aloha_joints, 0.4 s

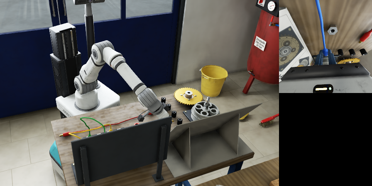R joints 5 31 76 36 71 88, 691 71 62, 14 54 -83, -97 24 -1, 15. Torso joints 301. Base. Camera 1393 -790 1030, -59 55 -59, 67 74 3
[0.082, 0.536, 1.323, 0.622, 1.239, 1.528, 0.14, 0.301, 0.000, 0.000, 0.000]

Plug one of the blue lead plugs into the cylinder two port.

[0.006, 0.535, 1.094, 0.321, 1.484, 1.620, 0.00, 0.301, 0.000, 0.000, 0.000]
